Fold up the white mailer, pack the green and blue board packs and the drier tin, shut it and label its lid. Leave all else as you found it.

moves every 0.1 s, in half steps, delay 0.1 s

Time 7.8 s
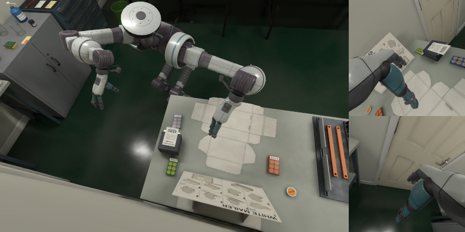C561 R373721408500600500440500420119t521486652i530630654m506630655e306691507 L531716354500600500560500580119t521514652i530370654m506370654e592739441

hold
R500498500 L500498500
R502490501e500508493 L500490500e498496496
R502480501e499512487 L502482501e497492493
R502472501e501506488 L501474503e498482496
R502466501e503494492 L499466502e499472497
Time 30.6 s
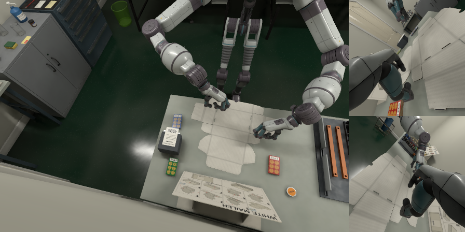C561 R537744384493597476594498467025t524526633i525590635m509554593e449689496 L596762344475590464597525495026t524474633i525410635m508446593e705719445

R560576485505494503500 L500544500
R544558488 L499534502
R531538494 L499524502
R514518497
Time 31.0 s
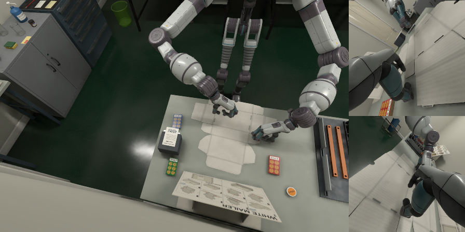C561 R546755382493597477595500468025t524526633i525590635m509554593e456696490 L596768344475590464597524495025t523473632i525410635m508446593e704722446

L500510500t501500501
Lt502501501
hold
Lt503502501
Lt503502502
R499500497
R498500496 Lt503502502
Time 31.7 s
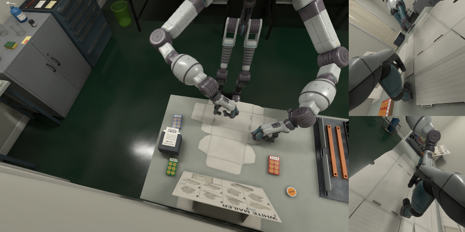C561 R546755382493597477595500468025t524526633i525590635m509554593e457696490 L596768344476590464597524495025t523473632i525410635m508446593e704722446

hold
Lt503503502
hold
Lt504503502
L502510511499498502500
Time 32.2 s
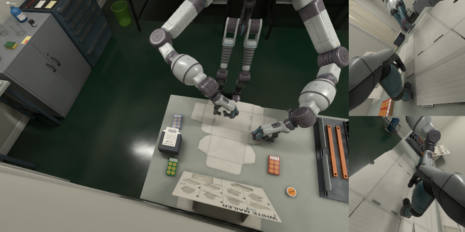C561 R546755382493597477595499468025t524526633i525590635m509554593e457696489 L596768344476590464597524495025t523473633i525410635m508446593e704722446

L510508528499494502500t504503502e534498521
L518508545502490501500
L520506549502488501500
L514506540501492503500
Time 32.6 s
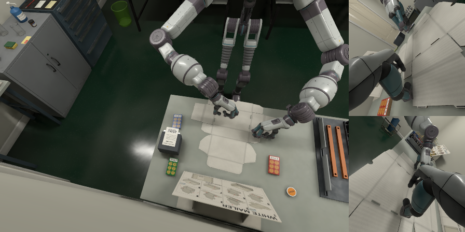C561 R546755382493597477595499468025t524526633i525590635m509554593e456696489 L598768352479590462597523500025t524474633i525410635m508446593e712721451

L507508522501496503500
hold
hold
hold
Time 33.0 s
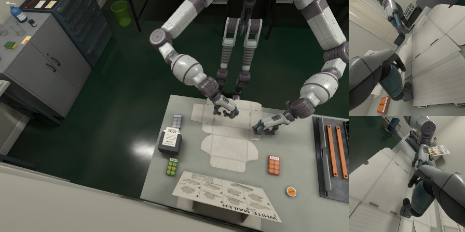C561 R546755382493597477595499468025t524526633i525590635m509554593e456696489 L599768354479590462597523502026t525474634i525410635m508446593e714720453

R503518499502496501500 L498500496511508498500
R504536498500492500500e507508493 L496492492522518493500
R505546496500490500500 L493482488526524491500
R502542494500490500500 L491478489527524489500t498499499
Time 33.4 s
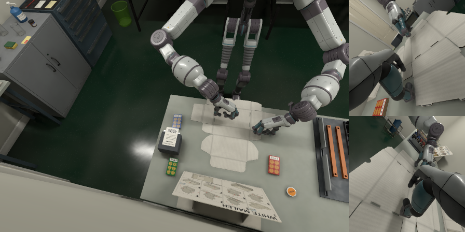C561 R547761381493597477596500472025t524526633i525590635m509554593e458698488 L599767354480595475598519494028t527476635i525410635m508446593e708718446

R504538498500492500500 L486476496527524489500t497498499
R503534499 L484482499527524489500
R503530502500498500500 L484504502526522491500
R502526501 L487524501523518491500
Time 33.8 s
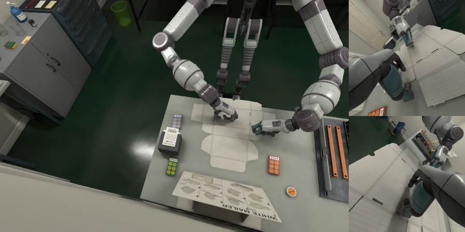C561 R548768381494597477597500476025t524526633i525590635m509554593e460701488 L596764354484599496597515481026t524474634i525410635m508446593e696714436

R498524499 L493536503514512493500
R497524501 L497532501
R497524501 L503524499
R497524501501500503500t501500501i499502502 L499510497
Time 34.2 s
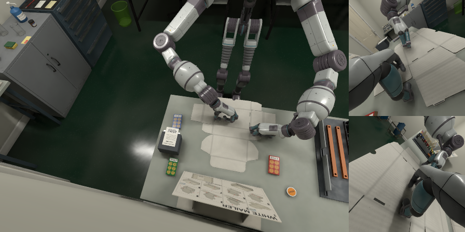C561 R548770381495597476597499476025t523526632i525589633m509554593e461703488 L596769355487599503596514476026t524474633i525410635m508446593e689714433

Ri499502503
Lt500501500
hold
Ri499502504 L492506497
Rt502499502 L484504499t500501501
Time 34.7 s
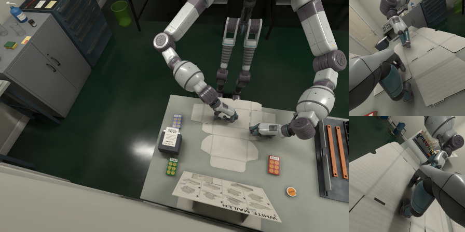C561 R548770381495597476597499477025t523527633i525589633m509554593e461703488 L595770355487599503596513477026t524474632i525410635m508446593e689714433

L477504499
Ri499503505 L478504500t501500502e494498498
Ri499504504 L486504500
Ri499504504
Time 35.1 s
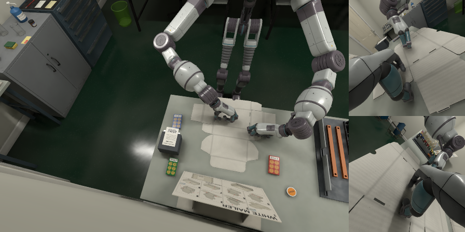C561 R548769381495597476597499477024t524526633i525589634m509554593e461703488 L592769355487599503596513477027t524475634i525410635m508446593e688714432

Rt502499501
Ri499505504 Lt500499500
hold
Rt502498501i498506504 L494506498
Ri498506505 L491506499
Rt503498501
Ri499507505
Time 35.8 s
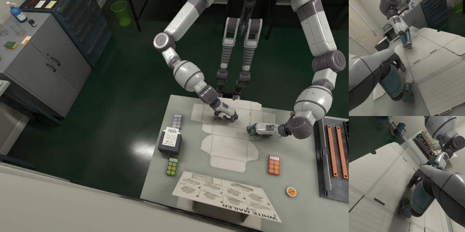C561 R548769381496597476597499477025t524526633i525588635m509554593e461703488 L592769355487599503596513477027t524475634i525410635m508446593e687714432

Ri498508505 Lt500498499
Lt500497499
Ri498509505 L493506500
L492496502501500503500
L492486502501500506500t500496499
Rt501499501i498510505 L492480502502500508500
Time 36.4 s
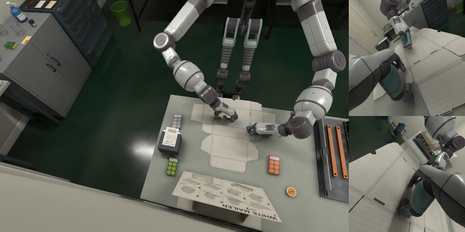C561 R548769381496597476597499477025t525526633i525589635m509554593e461703488 L591768356486599503596515477028t524476634i525410635m508446593e688714433

L490478501503500509500t500495498
L487478501503500509500
Ri498510505 L482476502503500509500t501495497
Ri498511505 L476474503503500509500t501494497
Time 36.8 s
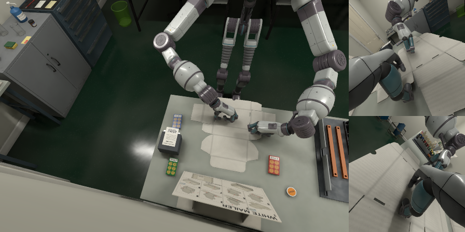C561 R548769381496597476597499477025t525526633i525589635m509554593e461703488 L591762356480598505595521477027t524476634i525410635m508446593e689714433

L468472505503500509500
L450482510503500507500
Rt500499501i498511505 L435496514e476504493
Ri498511505 L427512516
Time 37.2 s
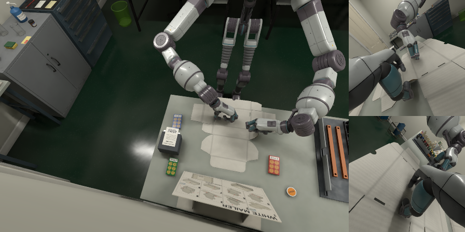C561 R548769381496597476597499477025t525526633i525590635m509554593e461703488 L582755358475597506594525478021t524469628i525410635m508446593e686714432

Ri498511505 L427528516
Ri498511505 L432540515499500497500t501505505
L440536511499500494500t501505504
Rt500498501 L451540508497500491500t500505504
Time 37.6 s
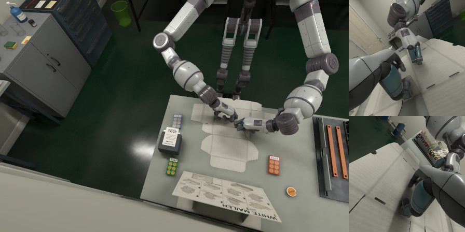C561 R547769381496597476597498477025t525527633i525591635m509554593e460703489 L568761361478597506595523477023t525471632i525410635m508446593e678716430

L458548508497500491500
L476536503497500493500t500503502
Lt500501501
Rt499498501
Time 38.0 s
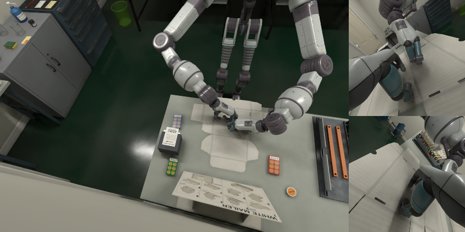C561 R547769381496597476597498477025t525526633i525591635m509554593e460703489 L563767362483599504596517477026t525474634i525410635m508446593e673717430

Lt499501501
Rt499498500 L502508497t499501500
R499530497 L511492491
R499532497 L523476484e519482493
L532466481
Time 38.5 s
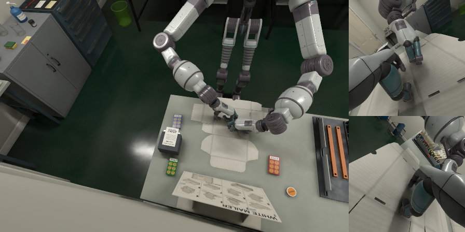C561 R548769381496597476597498477026t524526633i525591635m509554593e460703489 L565765362483599504596517477027t524475634i525410635m508446593e675716429

L539472485
L546484485t500500499
L549490487t500499499
L559480513
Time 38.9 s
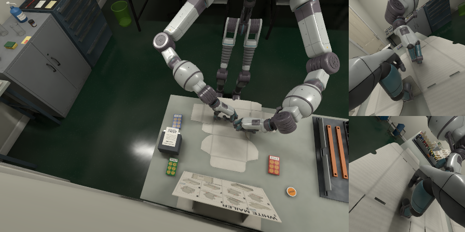C561 R548769381497597475597498477026t524525633i525590635m509554593e460703489 L573759359483598503596517477027t524475634i525410635m508446593e681713430

L568466543502498501500
Rt500499501 L569464551501488503500e609494542
L563476547500478507500e611498553
L557488540499470512500
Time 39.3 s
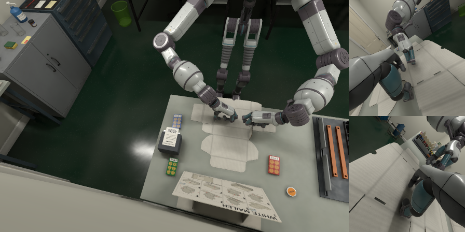C561 R548769381497597475597498477026t524525633i525590635m509554593e460703489 L587752368481598501597518482026t524474633i525410635m508446593e702713438

Rt500500501 L553498540498466513500
L546502543497464515500
Ri498511506 L536506548497464515500
L522508553497464515500
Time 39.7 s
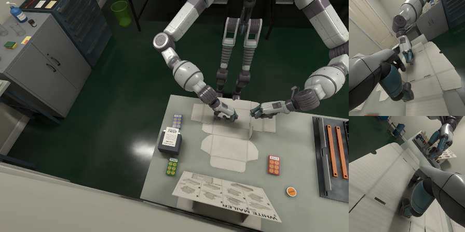C561 R547769381496597476597498477026t524526633i525591635m509554593e460703489 L597751378473596493596527506026t524474633i525410635m508446593e723713454

L511512555497464515500
L504514558497464515500
L503512560497464515500
L503510560496464514500e539516572
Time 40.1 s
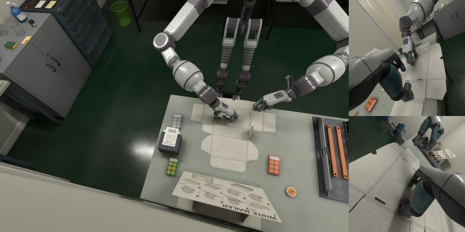C561 R547769381496597476597498477026t524526633i525591635m509554593e460703489 L599752390467593483588537530026t524474633i525410635m508446593e735713469

L503512557496466514500e529526572
Rt500500501 L498514554496466514500e514546577
L494518552497466512500e496568586
L482524548497466512500e466602602
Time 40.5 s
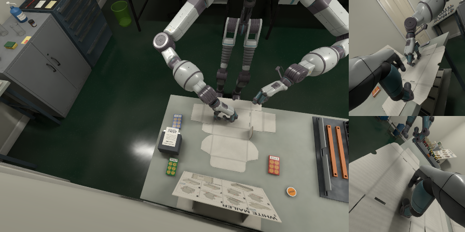C561 R547769381496597476597498477026t524526633i525591635m509554593e460703489 L598753403463588471574547549026t524474633i525410635m508446593e739722485

L469530542497466512500e433632619
L460550538499474509500e420626610
L452570536498486503500e427594584
L456576504e441558538
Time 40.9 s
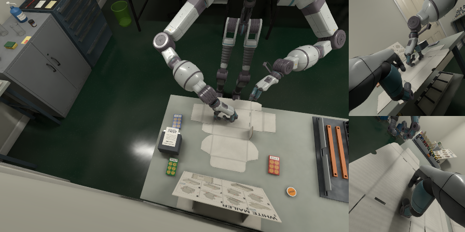C561 R547769381496597476597498477026t524526633i525591635m509554593e460703489 L592760412463585462559553561026t524474633i525410635m508446593e725745506

L468570462e456532494
L482532447503500499500e474510466
L493486464504500498500
L496456478505500496500
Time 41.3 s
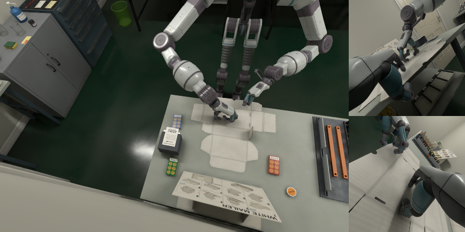C561 R548769381496597476597498477026t524526634i525591635m509554593e460703489 L586770407463585462558553562026t524474633i525410635m508446593e719748502

L494448477506500494500
Ri498510505 L492452468508500491500
L488458461509500489500
L486468452513502487500t500498498
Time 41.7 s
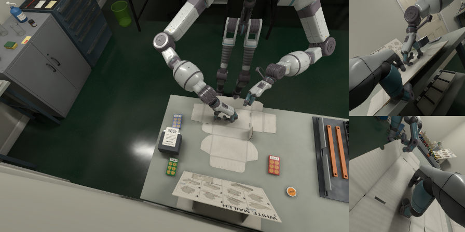C561 R548769381496597475597498477026t524526634i525591635m509554593e460703489 L585760403468588465560548564027t524475634i525410635m508446593e718745490

L483478446516502487500
Ri498509505 L483488443516500487500t500497498
Rt500499500 L483498446513500487500
L486512450513500487500t499497498
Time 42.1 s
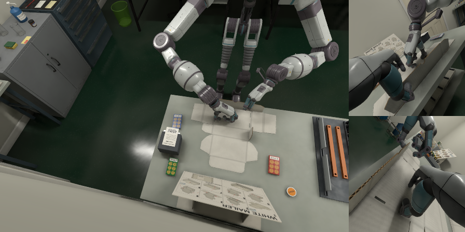C561 R548769381496597475597498476026t524526634i525591635m509554593e460703489 L583756393475593474564536568027t525475634i525410635m508446593e712741474

L488524453513500487500
L489534462513500487500t498497499
L492542468512500489500
Ri499508505 L494538479507500493500t498499500
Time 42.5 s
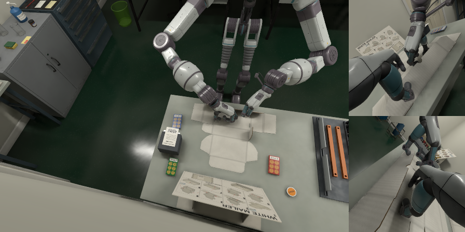C561 R548769381497597475597497476026t524526633i525591635m509554593e460703489 L581761386484597483567524571025t525473632i525410635m508446593e705739466

Lt498500501
L501504498496500502500
L504480508492500509500t498502503
L509472523488500514500t498502503
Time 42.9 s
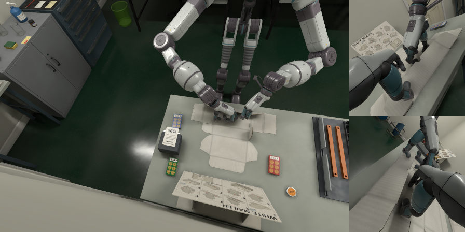C561 R548769381497597475597497476026t524526633i525591635m509554593e460703489 L581761386485597483567523571024t524472631i525410635m508446593e706740467

Ri499507505 L514476540484500516500t499501502e547504553
L519490551482500517500t499501502e550510569
L519504554483502518500
L544508539486500514500
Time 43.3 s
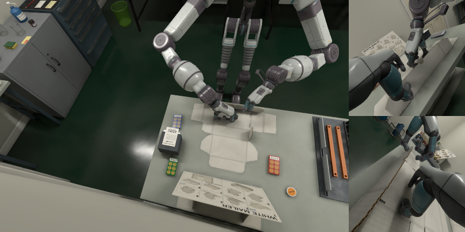C561 R548769381497597475597497476026t524526633i525591635m509554593e460703489 L583756395474592472563539567026t523474634i525410635m508446593e715742480

L577502515487496513500t501500499
L590520495492494509500
L579552486496496507500
Ri499507504 L550552483498498503500
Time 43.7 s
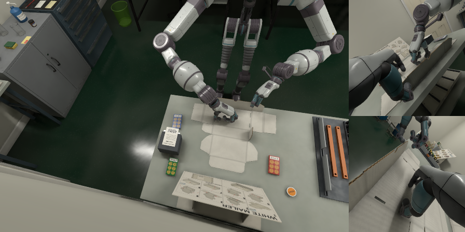C561 R548769381497597475597497476026t524526633i525591635m509554593e460703489 L598758398467587463558549565026t523474634i525410635m508446593e729737495

L519528489
hold
L499504497
Rt499500500
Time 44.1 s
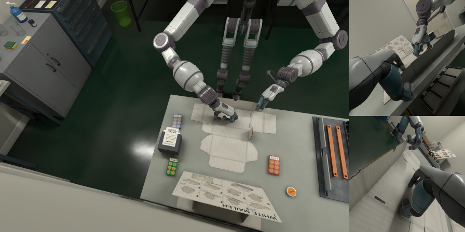C561 R548769381497597475597497476026t524526633i525591635m509554593e460703489 L602763397467586462557550565026t524474634i525410635m508446593e731736497

Ri499506505
hold
L497506493
hold
hold
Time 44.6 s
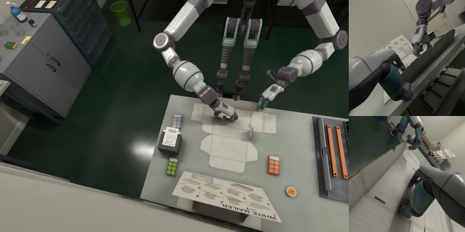C561 R548769380497597475597497476026t523526633i525591635m509554593e461703489 L602763396467586462557550565026t524474634i525410635m508446593e730737496

Rt501500501 L501504496
hold
L499502494500502500500
L493496481497514501500
L490490464496528502500
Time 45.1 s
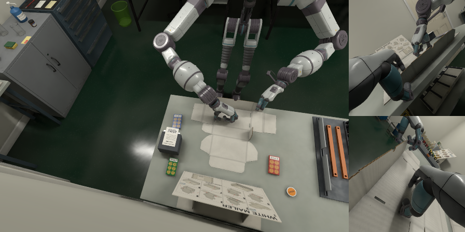C561 R548769381496597475597498476026t524526633i525591635m509554593e461703488 L601763395465586463560551562026t524474634i525410635m508446593e732734494

L489486459496532502500
L488488463499532502500e525408408
R498532503t501500500 L486490471499528502500e514416418
L484490477499524502500e507426428
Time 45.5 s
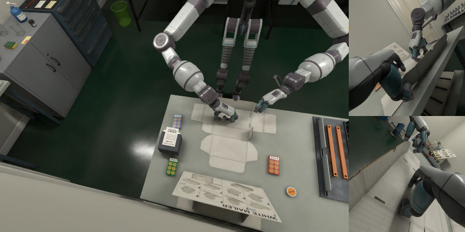C561 R548769381496597475597498476026t524526633i525591635m509554593e461703489 L598760389457585469571553546026t524474634i525410635m508446593e737717475

L484492484498520499500
L482494488500520500500t500499499
L483494489500518500500e494426436
L484496492500518500500e492432444
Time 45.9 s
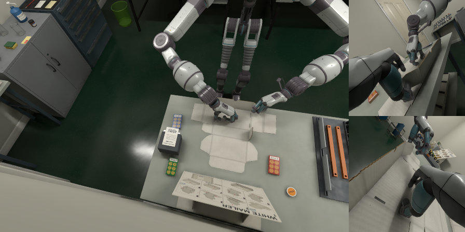C561 R548769381497597475597497476025t524526633i525591635m509554593e461703489 L595758387454585474577553535026t524474633i525410635m508446593e737702462

Rt501499500 L483498496500516500500e488438446
L487498491498512499500e488452456
L486500488499510497500
L484500494501512498500
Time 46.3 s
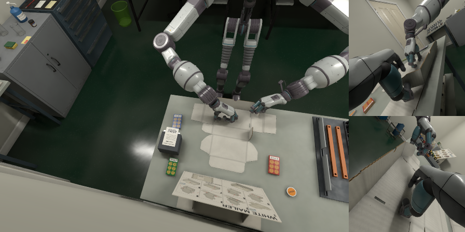C561 R548769381497597475597497476026t525526633i525591635m509554593e460703489 L592757385452585477581553527026t524474633i525410635m508446593e735694454

L477498499500520500500
L469496499497528501500
L461498505497534501500t501500500
L457502510498536499500
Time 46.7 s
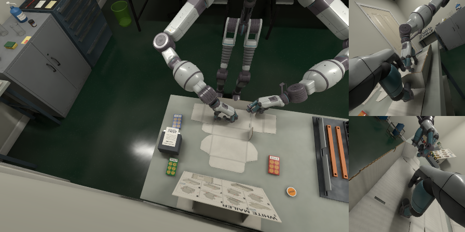C561 R548769380497597475597497476026t525526633i525590635m509554593e460703489 L586756387449584485584553511026t524474633i525410635m508446593e729706455

Ri499506504 L457504517500538500500t501500501
L458506523500538500500
Rt500500501 L462512532502536501500
L466516544503532499500
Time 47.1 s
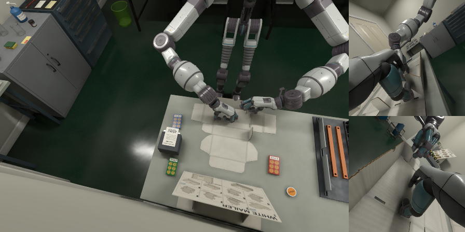C561 R548769380497597475597497476026t525526633i525591635m509554593e460703489 L578757393446584499584553487026t525474634i525410635m508446593e718714451

L475516541501524498500
Rt499500501 L487510520
L505502489t500499499
L522492464e500488493
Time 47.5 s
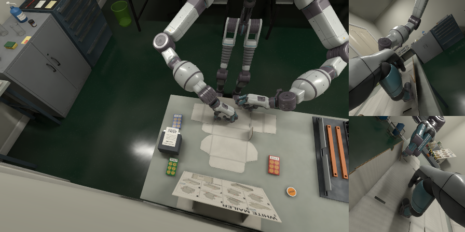C561 R548769381496597475597498476026t525526633i525591635m509554593e460703489 L575758398447585505582553478026t525474634i525410635m508446593e715716449

R499522502 L538490453e506484494
R498506503 L552492458e517486504
R489484502502506501500 L543484471497500493500t500501500e521474497
R474462502499520494500 L516456484489498481500e517444475
